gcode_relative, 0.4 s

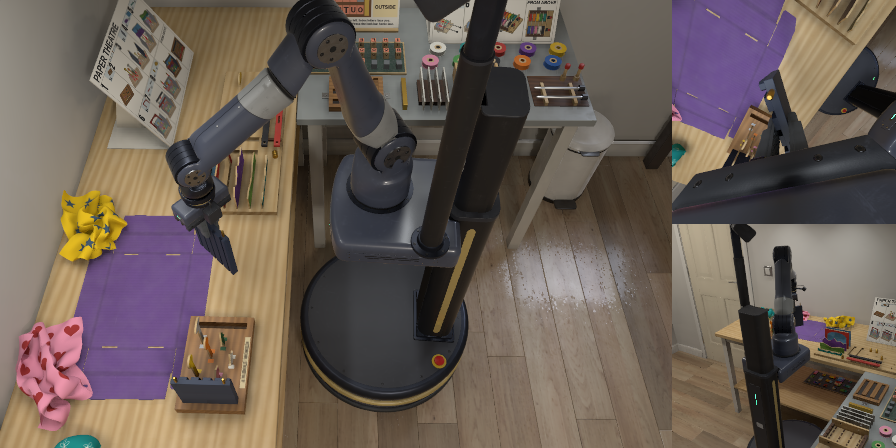R 427 205 246, 1 -2 -100, -64 -77 1, 15. Base. Camera 104 876 1293, 4 -56 -83, -100 -7 0

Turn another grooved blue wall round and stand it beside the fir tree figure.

G91 G1 X-8.2 Y78.4 Z-35.5 A-0.1 B-0.3 C26.0 S0.0
